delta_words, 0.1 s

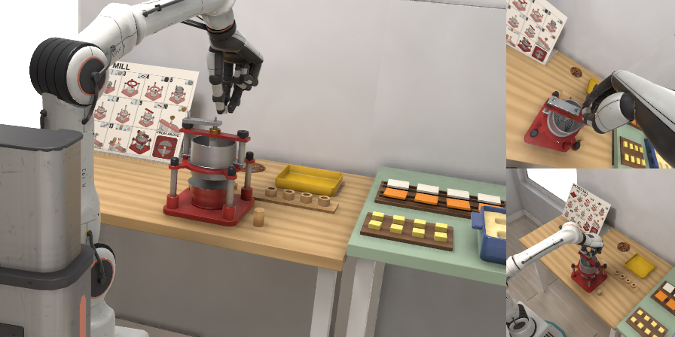R -43 324 1522, 1 100 0, 41 0 91, 9, tips 22 51 176, 34 85 178, 9 79 177, -14 61 80, -31 60 72. Base. Camera 596, 2 30 95, 100 -8 0

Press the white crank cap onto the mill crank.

R left 17 down 6 away 11 tipaway 0 close 9t503530488i497482493m499488494r499500500l501499501 B500500500
